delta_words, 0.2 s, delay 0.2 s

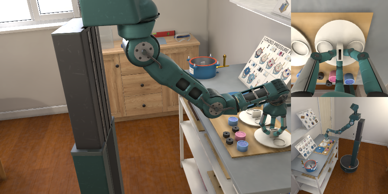R 488 733 1062, 0 100 0, -41 0 -91, 15, tips 0 -15 153, 15 9 152, -14 8 152. Base. Camera 782, -3 45 89, 100 8 0

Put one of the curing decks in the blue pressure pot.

R left 4 up 27 near 10 tipaway 0 close 15t500509495i489493494m510494494
